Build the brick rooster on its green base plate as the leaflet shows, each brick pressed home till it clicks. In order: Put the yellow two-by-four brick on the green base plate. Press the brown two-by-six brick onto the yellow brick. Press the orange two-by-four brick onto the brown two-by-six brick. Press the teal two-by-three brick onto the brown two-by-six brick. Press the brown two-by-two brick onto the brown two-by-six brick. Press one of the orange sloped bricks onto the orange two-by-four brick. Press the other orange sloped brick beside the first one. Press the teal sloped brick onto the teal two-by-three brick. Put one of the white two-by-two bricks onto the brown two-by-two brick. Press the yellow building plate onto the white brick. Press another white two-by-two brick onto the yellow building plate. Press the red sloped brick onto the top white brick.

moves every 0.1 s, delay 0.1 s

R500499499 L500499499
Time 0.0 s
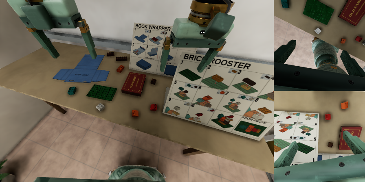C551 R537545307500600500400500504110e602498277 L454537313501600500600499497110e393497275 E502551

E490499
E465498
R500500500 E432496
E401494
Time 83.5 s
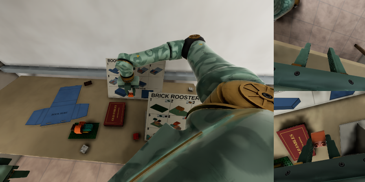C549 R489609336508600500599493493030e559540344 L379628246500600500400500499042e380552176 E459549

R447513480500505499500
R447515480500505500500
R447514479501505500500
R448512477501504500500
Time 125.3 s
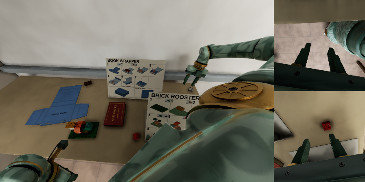C549 R594612363486598485597510477047e613526308 L432628246500600500594500466042e380550200 E459549

R544531532509507491500
R541533530508506491500
R528532521506504494500
R514529512504502496500
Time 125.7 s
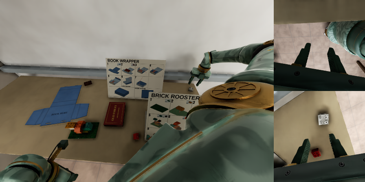C549 R614625376497600497595502468047e608534316 L432628246500600500594500466042e380550200 E459549

R505519505
hold
hold
hold
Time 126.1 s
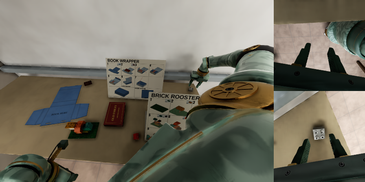C549 R618634379500600500594500466047e604540320 L432628246500600500594500466042e380550200 E459549

hold
hold
R499500500
R498500499
hold
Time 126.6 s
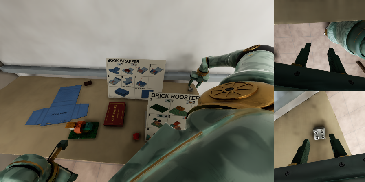C549 R618634379500600500594500466047e604540320 L432628246500600500594500466042e380550200 E459549

hold
hold
R502508500500505500500
R503517500500510500500
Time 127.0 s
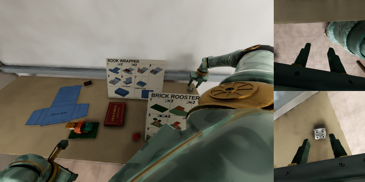C549 R617634379500600500594500465047e605539320 L432628246500600500594500466042e380550200 E459549

R502523500500508500500
R502522499500504500500
R501513499
hold
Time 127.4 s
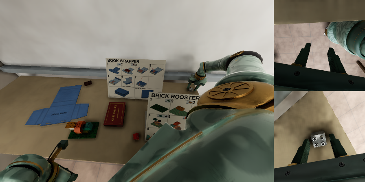C549 R618643379500600500590500456047e601546322 L432628246500600500594500466042e380550199 E459549

hold
R500499500500500500460
R500500500500500500460
R500500500500500500460
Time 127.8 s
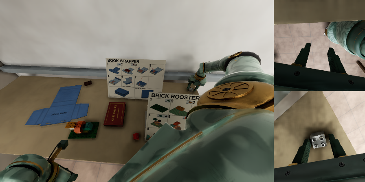C549 R618643379500600500590500456031e600546323 L432628246500600500594500466042e380550200 E459549

R500500499500500500490
R500500500500500500490
R500500500500500500490
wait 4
R498486499
R492472497500499500500
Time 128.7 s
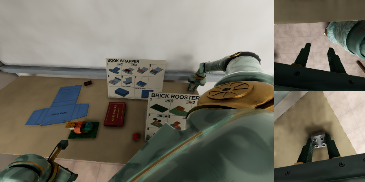C549 R618643379500600500590500456030e600547323 L432628246500600500594500466042e380550200 E459549

R476465490498495501500
R460466483497491502500
R452467480496490502500
R449468479495489502500e511484485
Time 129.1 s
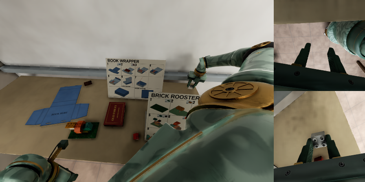C549 R608630375499600498593500462030e607535317 L432628246500600500594500466042e380550200 E459549

R448468479495489502500
R448469479495489502500
R449471478495489502500
R448472479495489501500
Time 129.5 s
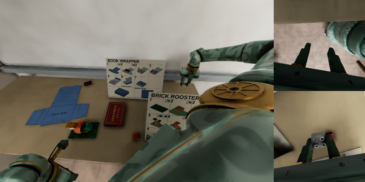C549 R586617367498600492598500478030e611529311 L432628246500600500594500466042e380550200 E459549

R447473479496488501500
R446476478497488501500
R446479477497487501500
R445483477497487500500
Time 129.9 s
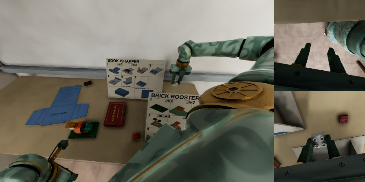C549 R564605358500599487600500495030e609528313 L432628246500600500594500466042e380550200 E459549

R444489477499486500500
R443495477501486501500
R444504477503485502500
R445512478504485502500
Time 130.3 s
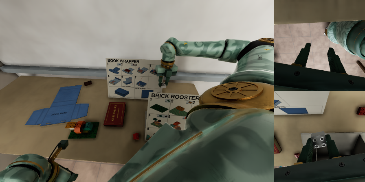C549 R539600348503599487599500516030e602537322 L432628246500600500594500466042e380550200 E459549

R445517478505484502500e462530525
R445518478505484502500
R445515478505483503500
R445512477503482503500
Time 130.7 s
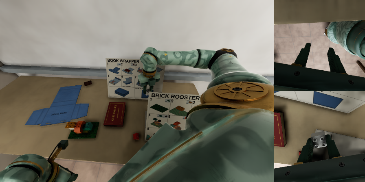C549 R515606339503600494592500539030e586550333 L432628246500600500594500466042e380550200 E459549

R444508477502481502500
R443505477502481501500
R443502477501481501500
R444501476500480501500
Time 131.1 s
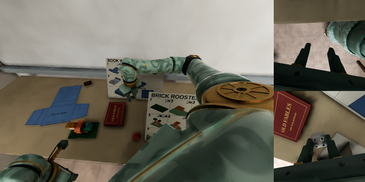C549 R490610329502600499578499563030e561559340 L432628246500600500594500466042e380550200 E459549

R444500476500480501500
R443500475500481501500
R443500476500482501500
R444500476500481501500
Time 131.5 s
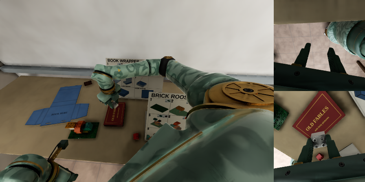C549 R465611319502600500556499583030e534560340 L432628246500600500594500466042e380550200 E459549

R444500476500481501500
R443500476500482502500
R443500475500482502500
R443500476500482502500e449496463
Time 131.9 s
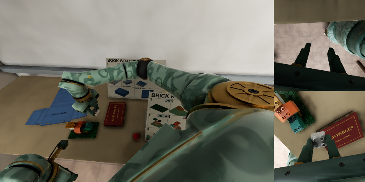C549 R441611308502600500531499595030e508557331 L432628246500600500594500466042e380550200 E459549

R443500476500482502500
R447504477500483502500
R464514484500489501500
R482522493500495501500
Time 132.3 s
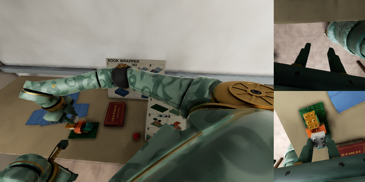C549 R416612298501600501504499600030e487554312 L432628246500600500594500466042e380550200 E459549

R494517499
R500507501499500501500
hold
hold
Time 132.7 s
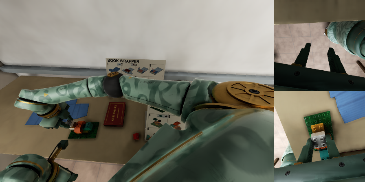C549 R411618296500600501499499600030e483557306 L432628246500600500594500466042e380550200 E459549

hold
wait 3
R501499500
hold
hold
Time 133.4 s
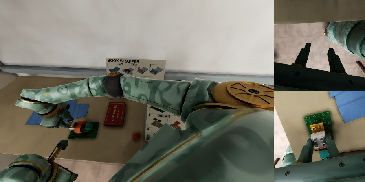C549 R412618296500600500499500600030e483557306 L432628246500600500594500466042e380550200 E459549

hold
R500503499
R500505499
R501505499
R501503500
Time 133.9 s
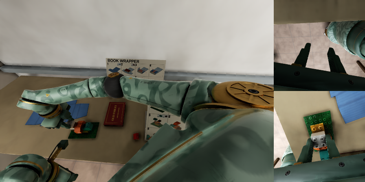C549 R412620296500600500499500600030e483557306 L432628246500600500594500466042e380550200 E459549

R500501500
R499501500
hold
R501502499
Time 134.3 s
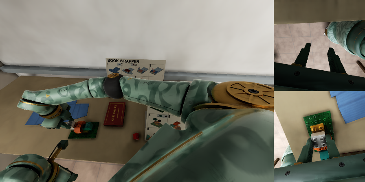C549 R412620296500600500500500600030e483558305 L432628246500600500594500466042e380550200 E459549

R502502500
hold
R501502501
R500502501
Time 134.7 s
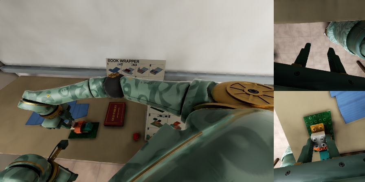C549 R412620296500600500499500600030e483558306 L432628246500600500594500466042e380550200 E459549

R500505501
R500509500
R500512500
R500514500
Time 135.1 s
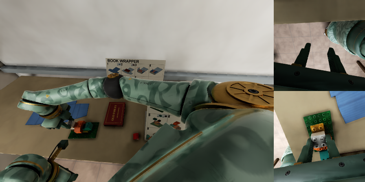C548 R411620296500600501499499600030e482558306 L432628246500600500594500466042e380550200 E459549

R500515501
hold
hold
R501507501
R501500501
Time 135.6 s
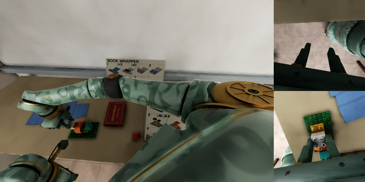C548 R411620296500600501499499600030e482558305 L432628246500600500594500466042e379550200 E459549

R500498501
R500498500500500500500
R501499499
R501501500
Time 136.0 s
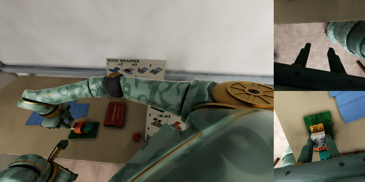C549 R412620296500600500499500600030e483557306 L432628246500600500594500466042e380550200 E459549

R500502500
hold
hold
R501501499
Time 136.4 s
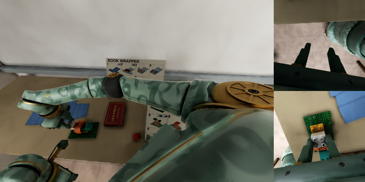C549 R412620296500600500499500600030e483557305 L432628246500600500594500466042e380550200 E459549

R501501500
R501500501
hold
R499501501
R500504500
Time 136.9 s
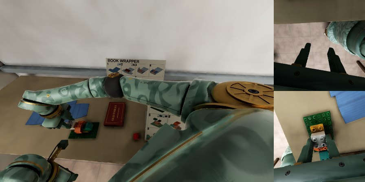C549 R412620296500600500499500600030e483558306 L432628246500600500594500466042e380550200 E459549

R500508499
R501510499
R501510499
hold
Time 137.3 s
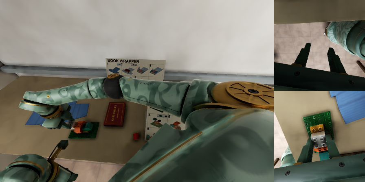C549 R411621296500600501499499600030e482558305 L432628246500600500594500466042e380550200 E459549

hold
R501506500
R501502500
R501500499
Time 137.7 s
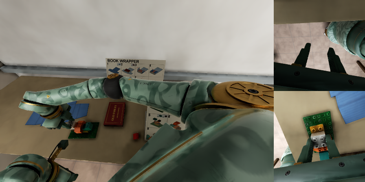C548 R411621296500600501499499600030e482558305 L432628246500600500594500466042e380550200 E459549

R501500499500500499512
hold
hold
R500499500
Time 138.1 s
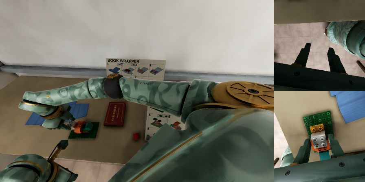C549 R412621296501600501499499600042e483558305 L432628246500600500594500466042e380550200 E459549

R501497501 L503500501500501500500
R503487503 L513500508500506500500
R509478508 L525500516500513501500
R524483521e523497533 L539500525500519501500
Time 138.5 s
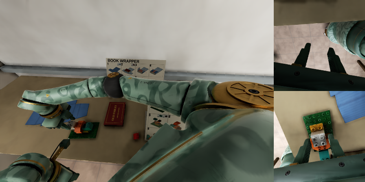C548 R412619297501600501499499600042e483556307 L434628247500600500593500462042e381551203 E459549

R539493534499500500500e537504544 L548500531500524500500
R546499541e545505545 L553500533500526500500
R547500541 L553500533500526500497
R547501541500500500500 L553500532500526500500
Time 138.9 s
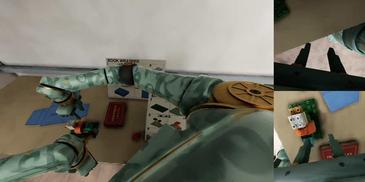C549 R426614309500600500499500600042e497556323 L454628259499600500575500434042e391553227 E459549

R547503541 L553500533500526499500
R547508541 L553500534500527499500
R544512538 L553500534501527500500
R536513532 L553501534501526500500e552512527
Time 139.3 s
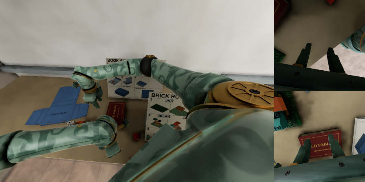C549 R446616327500600501499499600042e518556336 L477628274500600499543499410039e411556248 E459549

R527511523499500500500 L550502531500524499500
R514506512 L536510522500518499500
R504502504 L520517513501511500500
L507513506
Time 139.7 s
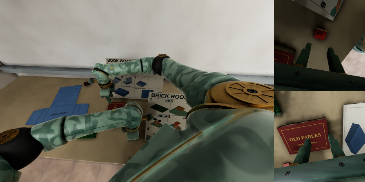C549 R458620337499600499499501600042e530558339 L498630286499600499510499400039e432561257 E459549

R500499499 L501505502501501499500
hold
hold
L503509496501499500500
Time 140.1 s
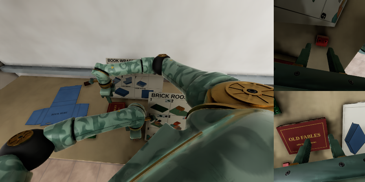C549 R459620338500600500499500600042e531558340 L500634288500600500505500400039e435564257 E459549

L505519493501498500500
L505523495
L502521498
L500513499
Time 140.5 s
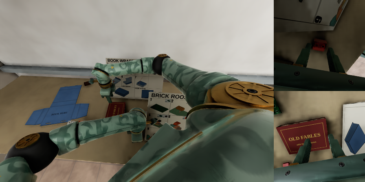C549 R459620338500600500499500600042e531558340 L502640286500600501507501400039e437568256 E459549

hold
hold
L500499499500500500461
hold
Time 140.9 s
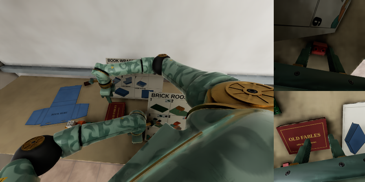C549 R459620338500600500499500600042e531557340 L502644286500600501507501400039e438570255 E459549

hold
hold
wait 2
L499486500500498500500
L495474501500494500500
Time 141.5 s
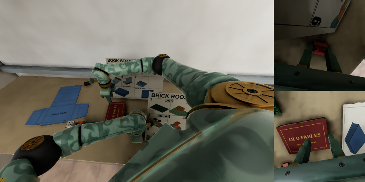C549 R459620338500600500499500600042e531558340 L501644286500600500507500400030e438570255 E459549

L485476501500485500500
L477483502500477500500
L472488502500473500500
L472490502499472500500
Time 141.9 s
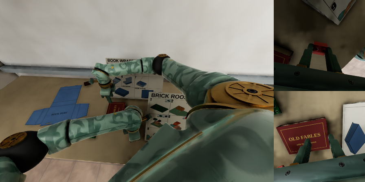C549 R458620338500600500499500600042e531558340 L496634287500600501528501404030e431563256 E459549

L472491503499472500500
L472491503500472501500
L472491502500472501500
L472490502500472500500
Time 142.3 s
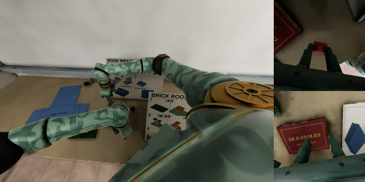C549 R459620338500600500499500600042e531558340 L483630288500600500565500424030e421558254 E459549

L471490503500472500500e479491489
L472491502500473500500
L472491502500473500500
L472490502500472500500
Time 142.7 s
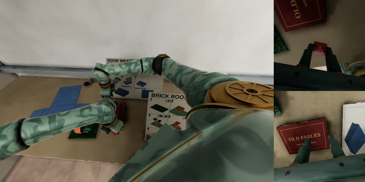C549 R458620338500600500499500600042e531558340 L471626289500600500591500458030e412553249 E459549

L472490503500472500500
L472491503500472500500
L472491503500472501500
L472490502500473501500
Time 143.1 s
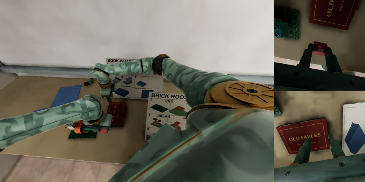C549 R458620338500600500499500600042e531558340 L458622291500600500600500499030e405548245 E459549

L472490502500473500500
L472491502500472500500
L472491502500472500500
L472490502501472501500
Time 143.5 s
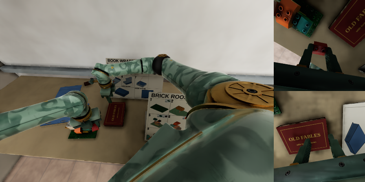C549 R458620338500600500499500600042e531558340 L446618292500600500592500540030e399542240 E459549

L472490503501472501500
L472490503500472500500
L472491502500472500500
L471490502500472500500
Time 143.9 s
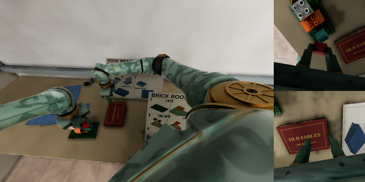C549 R458620338500600500499500600042e531558340 L433614293500600501567500574030e395537235 E459549

L472490503500473500500
L472490503500473500500
L473491502500473501500
L474493502500474501500
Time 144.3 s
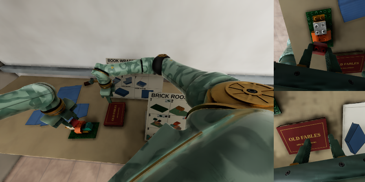C549 R458620338500600500499500600042e531558340 L421610295500600500530500595030e392533231 E459549

L481503502500480500500
L488512501501488500500
L495511500
L499503500500499501500
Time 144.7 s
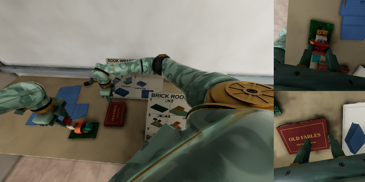C549 R458620338500600500499500600042e531558340 L412611296500600500500500600030e391532230 E459549

hold
L501499499500500500500
L500501499
L500503501500499499500
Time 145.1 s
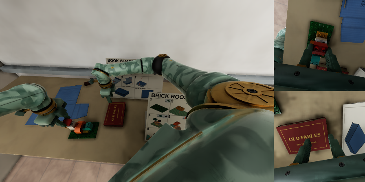C549 R458620338500600500499500600042e531558340 L412612296499600500499500600030e391533230 E459549

L501505503501499499500
L502506502
L501505500
L500504499
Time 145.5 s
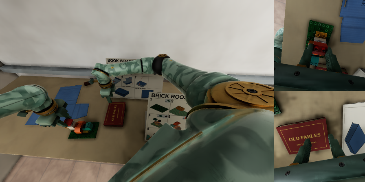C549 R458620338500600500499500600042e531558340 L412614296500600501498499600030e391534230 E459549

L500502500
L500501500
hold
L500500499
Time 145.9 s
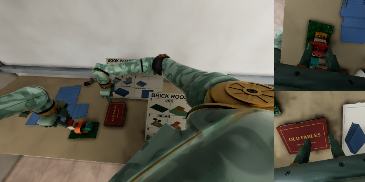C549 R458620338500600500499500600042e531558340 L412616297500600501498499600030e391535230 E459549

hold
L501500499
L502500500
L501500501
hold
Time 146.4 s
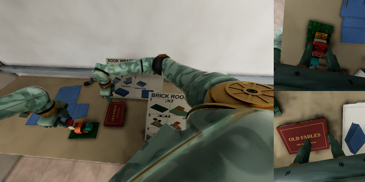C549 R458620338500600500499500600042e531558340 L412616296500600501498499600030e391535230 E459549

L500503500
L500507499
L500509499
L500510499
